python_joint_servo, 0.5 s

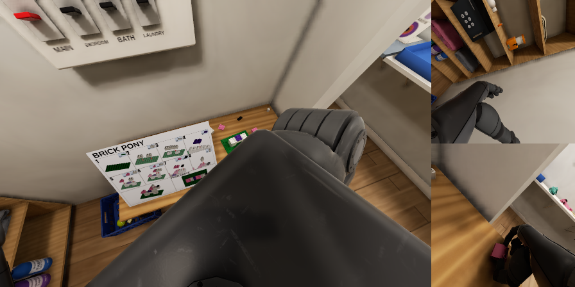R joints -36 0 54 110 -3 -66 60, 6 -581 746, 0 0 -100, -21 -98 0, 15, tips 18 25 107, 19 67 108, 7 43 66, -10 41 59, -21 40 53. L joints 11 37 -9 122 -16 -62 163, 533 356 1128, 97 -21 14, -25 -88 40, 96, tips 15 12 123, 21 -106 124, 4 -106 125, -13 -107 122, -28 -104 102. Torso joints 364. Base. Head -44 62. Camera 36 -45 1437, 34 -33 -88, -69 -72 0
right.servo_j([-0.625, 0.001, 0.947, 1.916, -0.049, -1.152, 1.042])
right.gripper.move(0.015)
right.move_thumb(0.018, 0.025, 0.107)
right.move_index(0.019, 0.067, 0.108)
right.move_middle(0.007, 0.043, 0.066)
right.move_ring(-0.010, 0.041, 0.059)
right.move_little(-0.021, 0.040, 0.053)
left.servo_j([0.193, 0.645, -0.150, 2.136, -0.276, -1.076, 2.851])
left.gripper.move(0.096)
left.move_thumb(0.015, 0.012, 0.123)
left.move_index(0.021, -0.106, 0.124)
left.move_middle(0.004, -0.106, 0.125)
left.move_ring(-0.013, -0.107, 0.122)
left.move_little(-0.028, -0.104, 0.102)
torso.move(0.364)
base.move(0.000, 0.000, 0.000)
head.move(-0.768, 1.081)

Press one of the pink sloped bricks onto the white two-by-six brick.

right.servo_j([-0.693, 0.030, 0.919, 2.019, -0.001, -1.216, 1.059])
right.gripper.move(0.001)
right.move_thumb(0.018, 0.036, 0.102)
right.move_index(0.020, 0.053, 0.101)
right.move_middle(0.007, 0.044, 0.063)
right.move_ring(-0.010, 0.042, 0.056)
right.move_little(-0.021, 0.040, 0.052)
left.servo_j([0.193, 0.645, -0.150, 2.137, -0.275, -1.077, 2.850])
head.move(-0.766, 1.080)
